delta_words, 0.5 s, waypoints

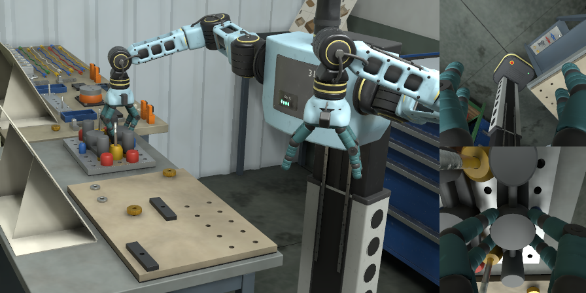R -273 746 2141, 0 100 0, 89 0 45, 31, tips 20 -23 130, 19 24 131, -19 28 131, -19 -28 131. L 216 496 1274, 0 100 0, -98 0 21, 112, tips 19 66 131, 19 -66 131, -19 -66 131, -19 66 131. Base. Camera 831, 2 35 94, 100 -5 0

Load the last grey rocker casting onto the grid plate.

R right 1 up 2 near 1 tipaway 0 close 15t498526488i500458476m500455475r500545475 L right 2 near 1 tipaway 0 B500500500
